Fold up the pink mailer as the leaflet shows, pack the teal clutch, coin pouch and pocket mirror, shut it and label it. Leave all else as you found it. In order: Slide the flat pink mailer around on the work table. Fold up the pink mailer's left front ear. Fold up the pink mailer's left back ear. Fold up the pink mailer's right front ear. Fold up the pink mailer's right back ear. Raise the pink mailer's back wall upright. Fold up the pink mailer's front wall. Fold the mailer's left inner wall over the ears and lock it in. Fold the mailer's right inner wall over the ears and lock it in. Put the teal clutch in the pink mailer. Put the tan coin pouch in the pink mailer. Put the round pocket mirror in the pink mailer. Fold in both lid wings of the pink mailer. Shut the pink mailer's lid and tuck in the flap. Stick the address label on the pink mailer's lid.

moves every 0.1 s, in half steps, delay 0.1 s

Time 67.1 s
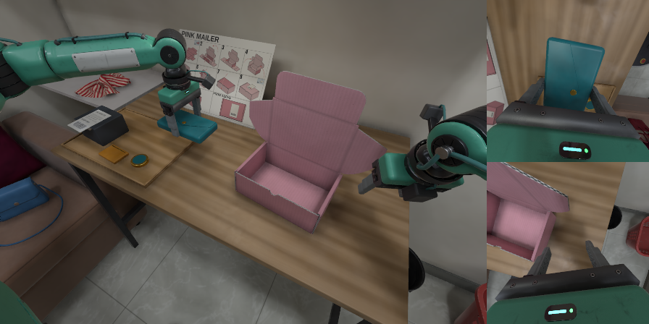C545 R576598325503593537600500492071e597532215 L465603389500600500449500414090e371552369

L612498428500504498500
L613498430
L613496432500504500500
L615496434e622498492
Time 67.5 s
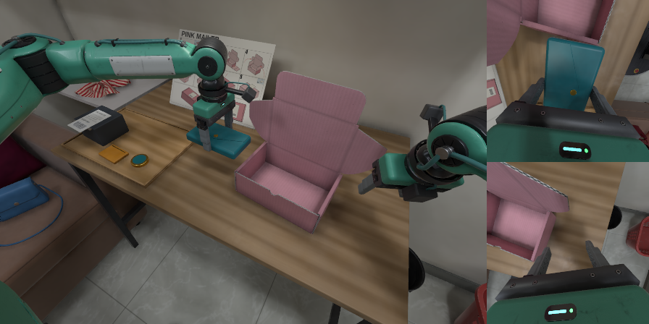C545 R576598325503593537600500492071e597532215 L492603372500600500446500416090e399551372

L615498436500504498500e619494484
L615498436500504498500e616498476
L613500436e620502468
L613508438500502500500e619510460
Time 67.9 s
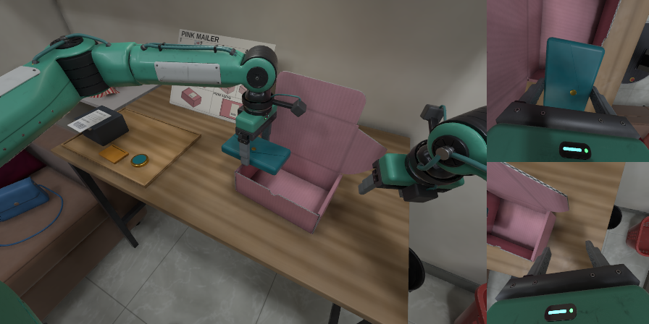C545 R576598325503593537600500492071e597532215 L518603359500600499445499417090e425550367

L606516447e609512455
L566514468502502498500
hold
R494494501500500500500 L496496502
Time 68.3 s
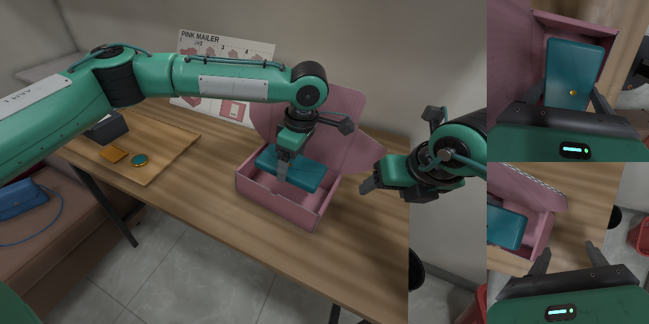C545 R577598325503593537600500492071e597532215 L534607351499600500444500417090e440551361

hold
hold
hold
hold
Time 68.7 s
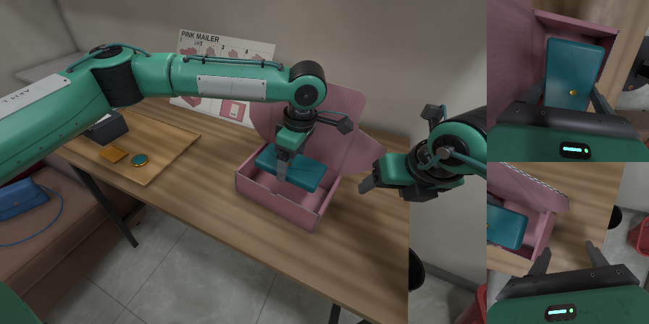C545 R577598325503593537600500492071e597532215 L533606351500600500444500417090e440551361

L494496501
L492496503
hold
L496496500
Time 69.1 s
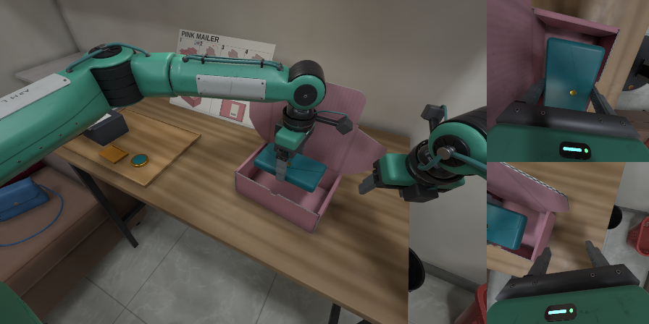C545 R576598325503593537600500492071e597532215 L533606352500600500444500417090e440551361

hold
hold
L502526500500502500500
L506556499
L504572498500502500500
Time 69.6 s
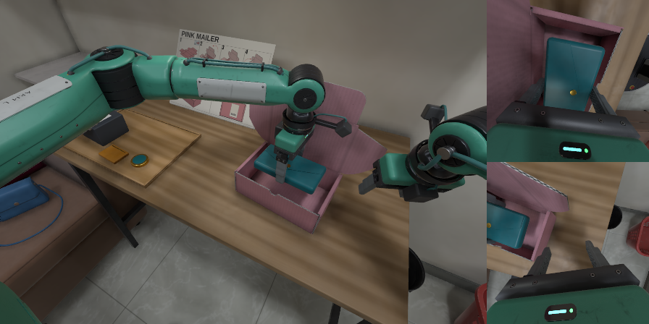C545 R576598325503593537600500492071e597532215 L533612352500600500443500418090e441555361

L500568498e508536497
L498566498e504532498
Re499498506 L498560500
L498546500
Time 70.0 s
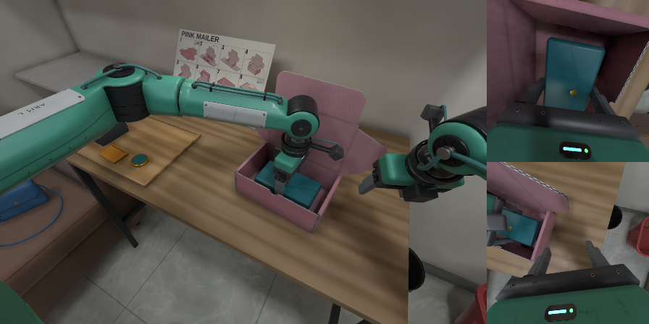C545 R576598325503593537600500492071e597532215 L534628352500600500442500418090e442562361

L496530500
L496516498
hold
R498498500
hold
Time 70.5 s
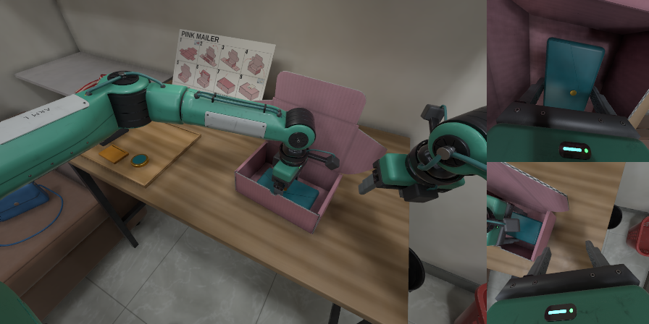C545 R576598325503593537600500492071e597532215 L534631352500600500442500418090e442564360

L498498500
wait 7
L498496498500500500511
L498498498
hold
